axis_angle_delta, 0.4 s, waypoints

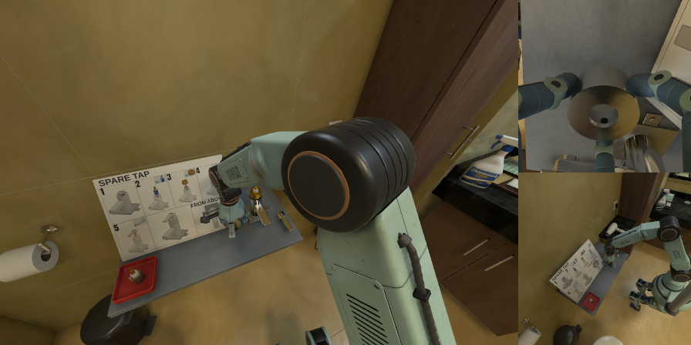R 446 175 74, 0 0 -100, 98 -19 0, 46, tips 0 -32 145, 26 16 145, -26 15 145. Camera 62 187 632, 75 -21 -62, -27 -96 0

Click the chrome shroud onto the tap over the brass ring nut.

position: 5.8 -6.3 11.2; rotation: -0.01 0.01 1.00 23.2; gripper: 3.1; thumb: 0.0 3.0 -1.4; index: -3.6 -2.3 -2.5; middle: 3.6 -2.1 -2.4
